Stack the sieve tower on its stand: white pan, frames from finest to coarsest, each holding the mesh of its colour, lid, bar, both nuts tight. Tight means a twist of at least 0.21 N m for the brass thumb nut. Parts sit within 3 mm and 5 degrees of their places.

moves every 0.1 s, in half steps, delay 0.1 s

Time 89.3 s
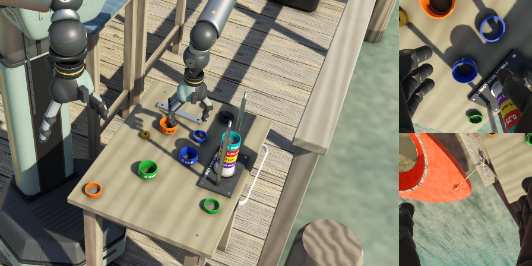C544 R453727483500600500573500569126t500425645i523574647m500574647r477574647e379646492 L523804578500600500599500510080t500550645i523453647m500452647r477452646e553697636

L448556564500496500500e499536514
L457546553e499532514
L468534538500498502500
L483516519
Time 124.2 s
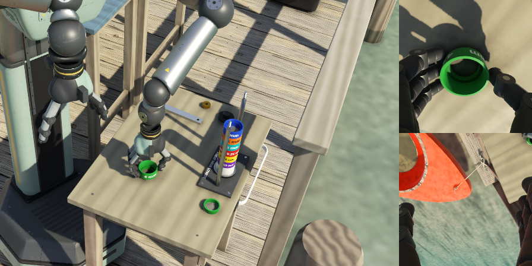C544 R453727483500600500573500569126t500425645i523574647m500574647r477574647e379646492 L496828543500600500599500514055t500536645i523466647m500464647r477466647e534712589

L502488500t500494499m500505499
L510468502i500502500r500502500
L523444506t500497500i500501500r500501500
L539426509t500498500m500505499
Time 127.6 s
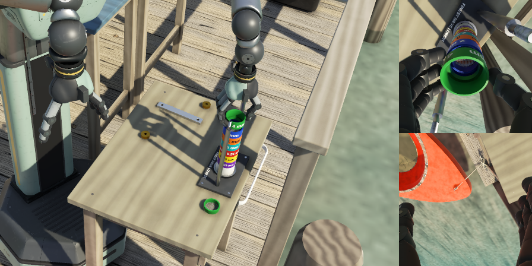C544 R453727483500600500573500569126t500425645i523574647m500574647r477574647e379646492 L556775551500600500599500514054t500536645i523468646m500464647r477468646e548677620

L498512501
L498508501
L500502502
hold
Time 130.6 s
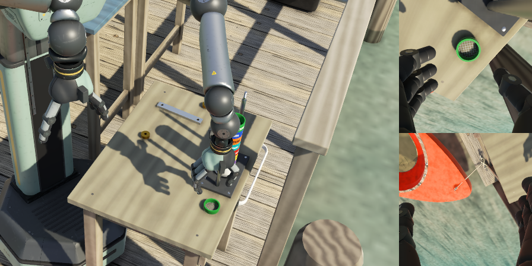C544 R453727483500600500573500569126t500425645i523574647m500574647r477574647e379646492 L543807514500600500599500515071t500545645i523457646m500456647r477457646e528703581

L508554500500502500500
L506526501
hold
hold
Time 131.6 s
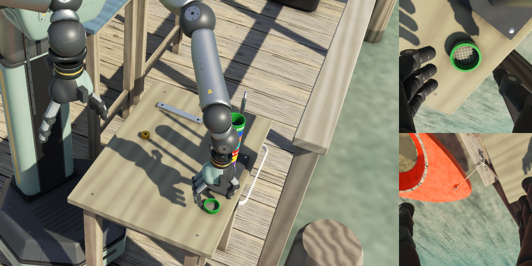C544 R453727483500600500573500569126t500425645i523574647m500574647r477574647e379646492 L545820513500600500599500514071t500545645i523457646m500456647r477457646e521713577

hold
L499498506
hold
L499510504t500497500i500504501m500503500r500504501
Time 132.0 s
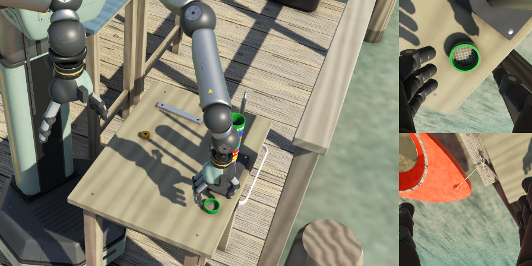C544 R453727483500600500573500569126t500425645i523574647m500574647r477574647e379646492 L545820513500600500599500514071t500545645i523457646m500456647r477457646e522713577

L499530504t500493500i500507501m500507500r500507501
L497540505t500490500i500510500m500510500r500510500
L499534506t500488500i500511500m500511500r500511500
L499524504t500498500i500501500m500501500r500501500
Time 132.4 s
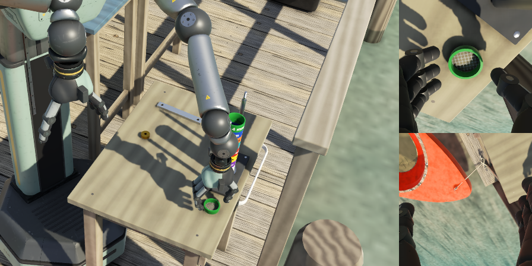C544 R453727483500600500573500569126t500425645i523574647m500574647r477574647e379646492 L545824513500600500599500514063t500541645i523461647m500460647r477461647e518718575

L499516504t500493498i500504499m500504499r500504499
L499508506t500497500i500503500m500503500r500503500
Lt500498500i500502500m500502500r500501500
L499498506t500494499i500504500m500504500r500503500
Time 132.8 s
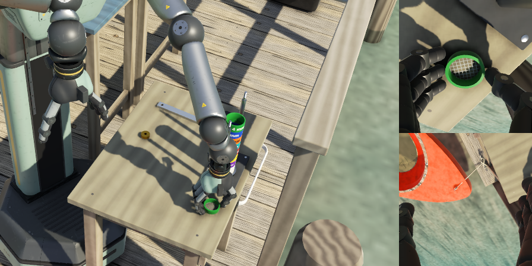C544 R453727483500600500573500569126t500425645i523574647m500574647r477574647e379646492 L545830513500600500599500514047t500533645i523469647m500468647r477469646e515722574

Lt500489497i500505499m500506499r500505499
Li500505499
Lt500491498i500504499m500508498r500505499
L494488509t500495500i500502500m500507499r500502500
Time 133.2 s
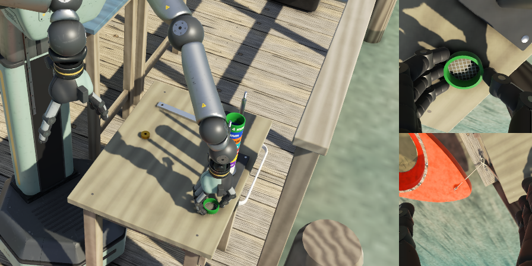C544 R453727483500600500573500569126t500425645i523574647m500574647r477574647e379646492 L545830513500600500599500514044t500529644i523473646m500467647r477473646e514722574

L485466513500498500500t500498500i500500501m500507499r500500501
L471444520500496500500t500499500i500499500m500506499r500498500
L456430529500494500500t500499500i500498500m500505499r500498500
L449420535500494500500t500500501r500498500
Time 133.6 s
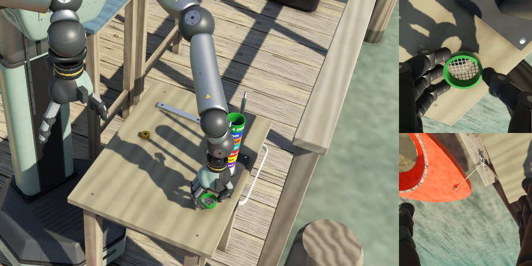C544 R453727482500600500573500569126t500425645i523574647m500574647r477574647e379646492 L543826514500600500599500515044t500529644i523474646m500467647r477474646e523715579

L448414539500496502500i500498500
L453410542500496502500m500504500
L458410548t500499499m500503500r500499500e535442545
L468410550501498502500t500499499e529440544
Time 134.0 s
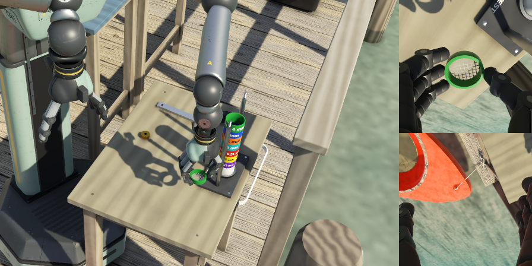C544 R453727483500600500573500569126t500425645i523574647m500574647r477574647e379646492 L531805523501600499598500519045t500531645i523472646m500468647r477472646e536701591

L481408553501498502500e522432544
L498408553t500498499m500504499e516420545
L516408555t500496499i500501500r500501500e514424553
L537416552502502500500t500495499m500505499e513440557
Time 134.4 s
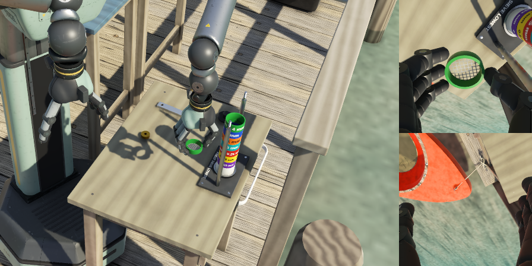C544 R453727483500600500573500569126t500425645i523574647m500574647r477574647e379646492 L528785534500600499598500520045t500532645i523472646m500468647r477472646e542685602

L558428549502506500500e510450554
L574442544501506502500i500501500e503450548
L586462543501506502500m500504500e504466544
L587480541500506500500t500497500e506488534
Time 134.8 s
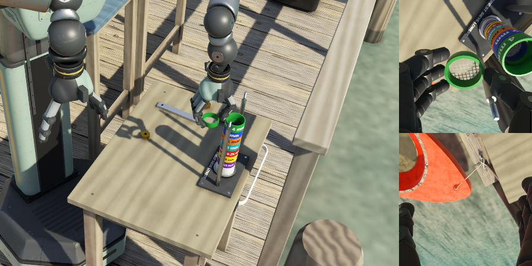C544 R453727483500600500573500569126t500425645i523574647m500574647r477574647e379646492 L540769544500600500598500517044t500531645i523473646m500468647r477472646e545672615

L569496531
L546500521500504498500t500498500i500499500m500504499
L520500511t500499500r500499500
hold
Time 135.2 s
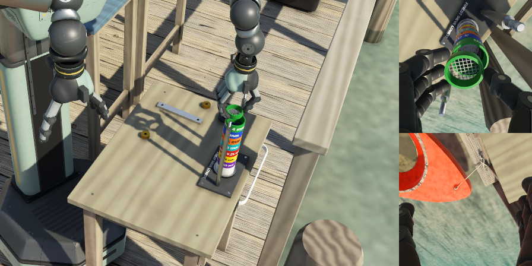C544 R453727483500600500573500569126t500425645i523574647m500574647r477574647e379646492 L555767551500600500599500514045t500531645i523473646m500468647r477473646e546671621

Lm500503500
hold
hold
Lm500504499
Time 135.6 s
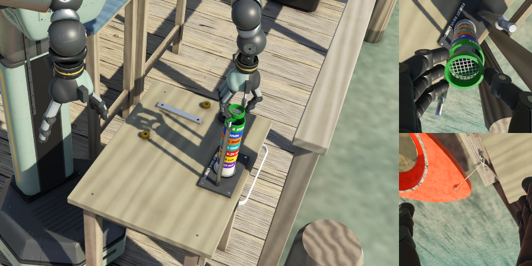C544 R453727483500600500573500569126t500425645i523574647m500574647r477574647e379646492 L556767551500600500599500513045t500531645i523472646m500468647r477472646e546671621

L498498500
Lm500503499
L498498500
hold
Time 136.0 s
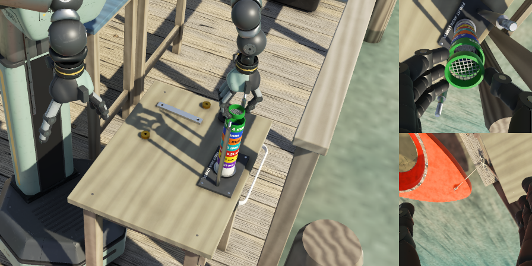C544 R453727483500600500573500569126t500425645i523574647m500574647r477574647e379646492 L556767551500600500599500513045t500531645i523472646m500468647r477472646e546671621

hold
L500510502t500498499m500504499
L501520502
L501524502
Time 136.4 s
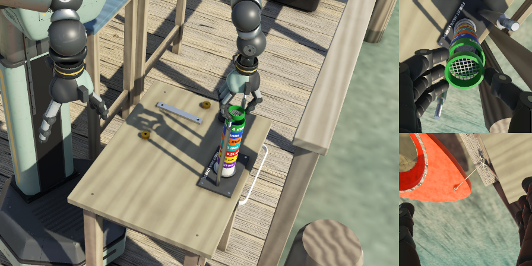C544 R453727483500600500573500569126t500425645i523574647m500574647r477574647e379646492 L556769551500600500599500513045t500531645i523472646m500468646r477472646e546672621

L500520502t500496499m500504500r500501500
L500514502t500495499i500501500
L500508502
L498504501m500505499
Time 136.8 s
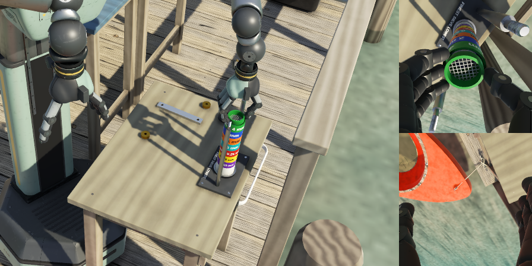C544 R453727483500600500573500569126t500425645i523574647m500574647r477574647e379646492 L556773550500600500599500513045t500530644i523473646m500468647r477472646e547674620

Lt500497500m500505499
Lm500504499
Lt500498500i500499500
Lt500498500m500503500
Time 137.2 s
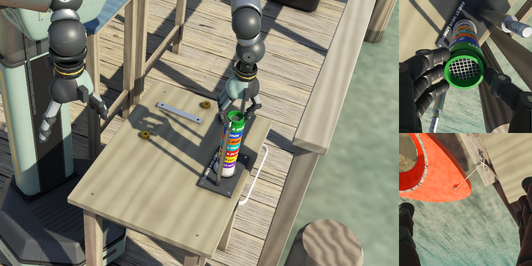C544 R453727483500600500573500569126t500425645i523574647m500574647r477574647e379646492 L556773550500600500599500513045t500531645i523473646m500468647r477473646e547674620

L500500502500502500500t500499500i500499500m500501500
L499500504500504500500t500500499m500499500
L497500503500504500500t500501500r500499500
Li500499500m500499500r500498500
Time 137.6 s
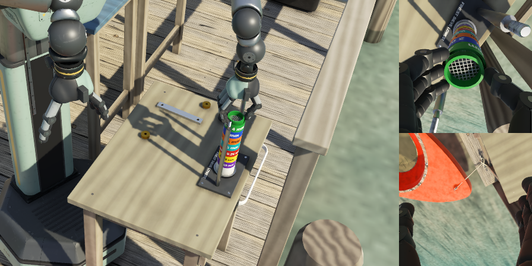C544 R453727483500600500573500569126t500425645i523574647m500574647r477574647e379646492 L556774551500600500599500511046t500531645i523472646m500467647r477473646e547675620

Lt500502500i500498500m500499500
Lt500503500i500496500m500497500r500496500
Lt500507500i500492500m500492500r500492500
L500496502t500507500i500491500m500491500r500492500
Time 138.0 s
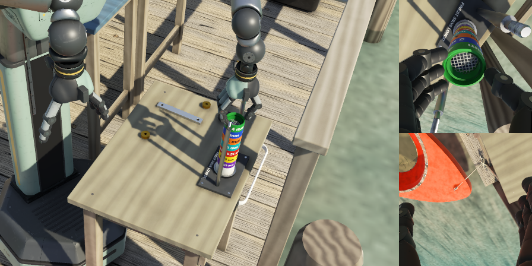C544 R453727483500600500573500569126t500425645i523574647m500574647r477574647e379646492 L556774551500600500599500511051t500533645i523470646m500465647r477469646e547675620

L501480506m500495500
L504464517m500501500r500496500
L511466542500502500500
L518478564500504500500e506486553
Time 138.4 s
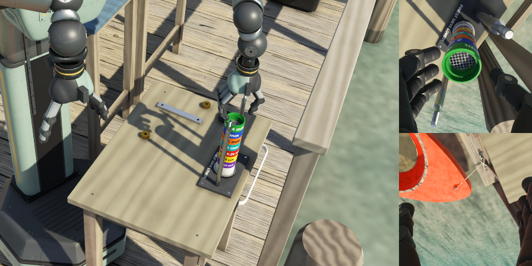C544 R453727483500600500573500569126t500425645i523574647m500574647r477574647e379646492 L557769553500600500599500511062t500539645i523462646m500460647r477462646e547673622

L521504583500504500500e509498566
L520530591
L511552591
L503564585
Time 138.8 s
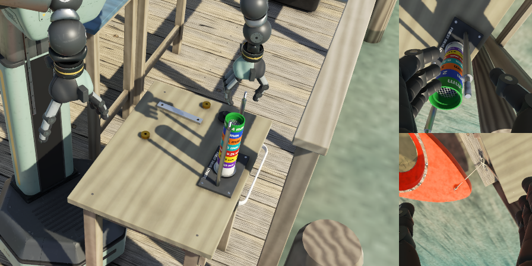C544 R453727483500600500573500569126t500425645i523574647m500574647r477574647e379646492 L562772571500600500600500509061t500539645i523462646m500461647r477462646e549672638

L496572579502498500500
L495574573e508556553
L493578572500498500500e505566557
L491582572500496500500e500564560
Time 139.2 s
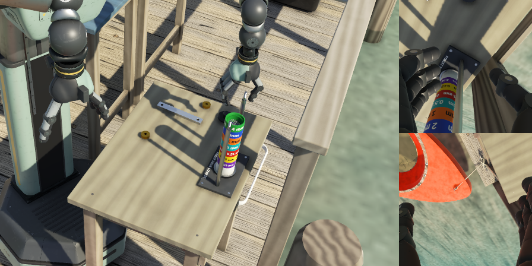C544 R453727483500600500573500569126t500425645i523574647m500574647r477574647e379646492 L562788588500600500600500510061t500540645i523462646m500461647r477462646e552682652

L492580568e496560552
L492582570500498498500e492562552
Re506502499 L491580566500496498500e489552545
L491578564
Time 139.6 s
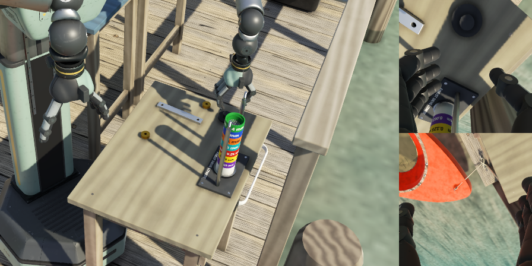C544 R453727483500600500573500569126t500425645i523574647m500574647r477574647e379646492 L561807603500600500599500512061t500540645i523462646m500461647r477462646e551696665

L492562552
L493546539500498500500
L495522519
L497504505
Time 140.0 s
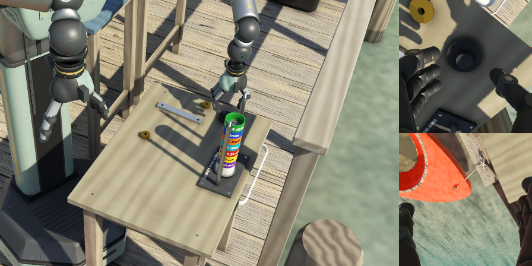C544 R453727483500600500573500569126t500425645i523574647m500574647r477574647e379646492 L560820613500600501599500514061t500540645i523462646m500461647r477462646e549703672

hold
hold
L498498500
hold
L499498498
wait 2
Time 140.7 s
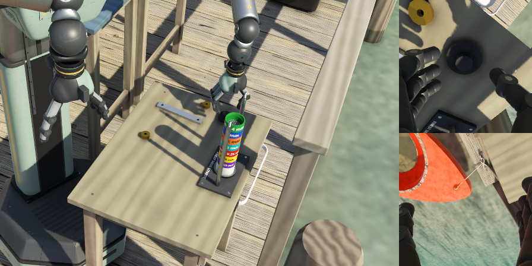C544 R453727483500600500573500569126t500425645i523574647m500574647r477574647e379646492 L560820613500600500599500514061t500540645i523462646m500461647r477462646e548703672

hold
L496504499t500497500i500503500m500504500r500503500
L497512497t500493500i500507500m500507500r500507500
L498516500t500490500i500510500m500510500r500510500
L498518501t500488500i500511500m500511500r500511500
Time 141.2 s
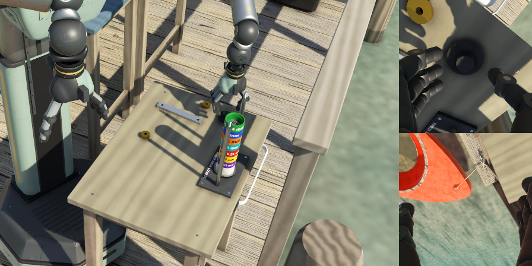C544 R453727483500600500573500569126t500425645i523574647m500574647r477574647e379646492 L560821613500600500599500514055t500537645i523464646m500464647r477464646e549704671

L498516501t500488500i500511500m500511500r500511500
L498514500t500488500i500511500m500512500r500511500
L498512501t500498499i500501500m500502499r500501500
L498510501t500494499i500503500m500504499r500503500e498516501
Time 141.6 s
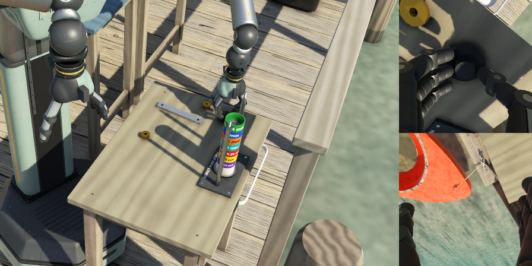C544 R453727483500600500573500569126t500425645i523574647m500574647r477574647e379646492 L560826613500600500599500514026t500523645i523479646m500479647r477478646e549705669

L498508500t500498500m500503500e498516500
L498506501t500497500i500504500r500504500e501506496
L498502500t500499500i500500501m500499500r500499500e503498495
Lt500495499i500502500m500502499r500501500e500502498
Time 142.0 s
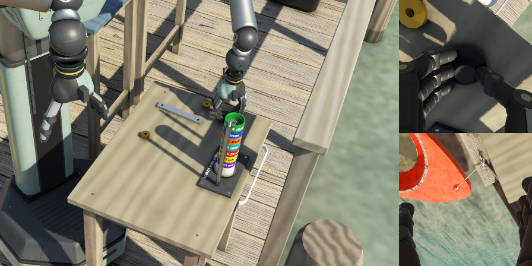C544 R453727483500600500573500569126t500425645i523574647m500574647r477574647e379646492 L560828613500600500599500514023t500521645i523481646m500480647r477480646e549708669

Lt500490497i500504498m500505498r500503499
Lt500489496i500505498m500507498r500505499
Lt500490497i500505499m500509498r500506499
L498494500t500492497r500504499
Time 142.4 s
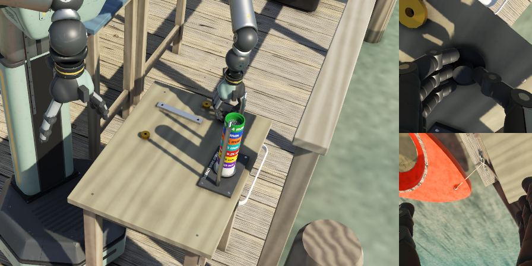C544 R453727483500600500573500569126t500425645i523574647m500574647r477574647e379646492 L560828613500600500599500514021t500517644i523484645m500479647r477483645e549708669

L495478495t500494498m500511497
L491458486t500495499m500509498
L483436469t500497499i500499500r500499500
L478422456t500498500m500508498r500498501
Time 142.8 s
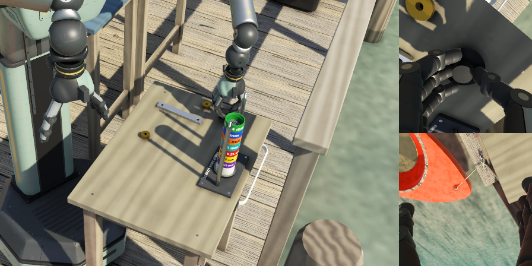C544 R453727483500600500573500569126t500425645i523574647m500574647r477574647e379646492 L559822610500600500599500514021t500517644i523487645m500478647r477486645e549706670

L474416446t500498500i500498501m500507498e510472474
L472418444500500500500t500499500e512468466
Re504500501 L473418442i500498501r500499501e512462460
L474422445500498500500t500499500m500505499r500498501e511464455
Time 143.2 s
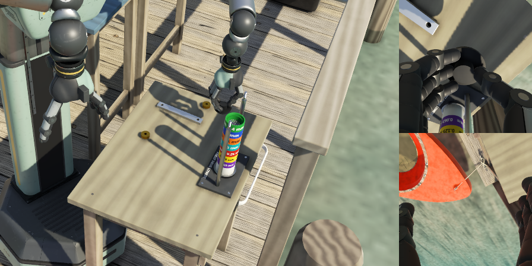C544 R453727483500600500573500569126t500425645i523574647m500574647r477574647e379646492 L553804599500600500599500514022t500518645i523485646m500479647r477484646e550700666

L475418441i500498500
L477420441t500499500e509458447
L477422439m500504499r500499500e504436439
L480422438t500499499e498424432
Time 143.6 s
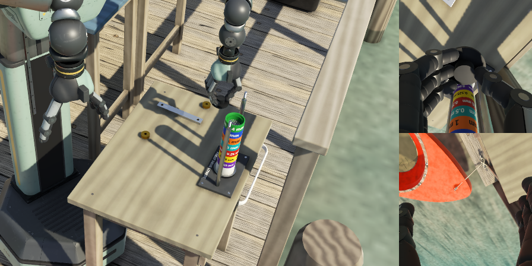C544 R453727483500600500573500569126t500425645i523574647m500574647r477574647e379646492 L548786586500600500599500515022t500520645i523483646m500479647r477483646e552692657

L485422435m500503499r500499500e494432437
L492426430e489434434
L502438429t500498499m500504499e486444429
L516448426t500496499i500501500m500505499r500501500e486464427
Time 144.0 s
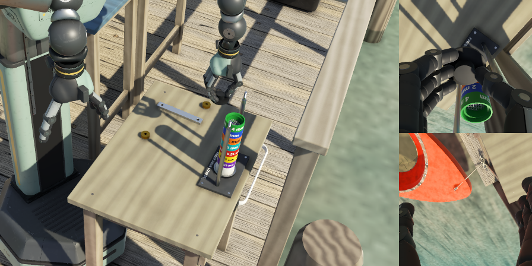C544 R453727483500600500573500569126t500425645i523574647m500574647r477574647e379646492 L546770571500600500599499515023t500520645i523483646m500479647r477482646e551676643

L532468423t500495499m500506499e489484425
L542486426m500506498r500502499e487494423
L540498444500502500500i500501500
L530500460498502500500t500497499m500505498
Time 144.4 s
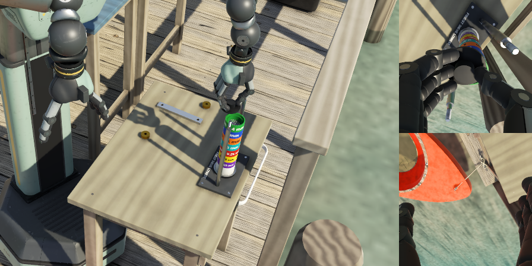C544 R453727483500600500573500569126t500425645i523574647m500574647r477574647e379646492 L553765554500600501599500514022t500519645i523483646m500480647r477483646e548671627

L517498481
L505498497t500498499i500499500r500499500
hold
Lm500504499
